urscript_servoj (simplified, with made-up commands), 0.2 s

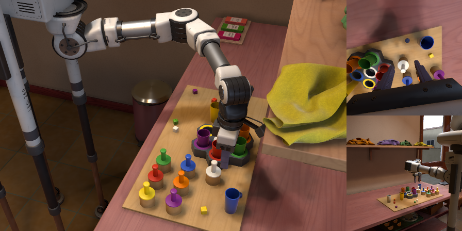R joints -25 97 92 84 83 89 121, 794 -170 133, 0 0 -100, 0 -100 0, 53. Torso joints 662. Base. Camera 895 -938 888, -25 74 -62, 95 32 0
servoj([-0.4396, 1.6843, 1.6092, 1.4733, 1.4538, 1.5462, 2.1100])
rq_move(132)
set_torso([0.662])
set_base([0.000, 0.000, 0.0000])

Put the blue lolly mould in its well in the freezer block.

servoj([-0.2937, 1.6581, 1.6340, 1.3116, 1.4738, 1.5307, 2.1265])
set_base([0.000, 0.000, 0.0001])
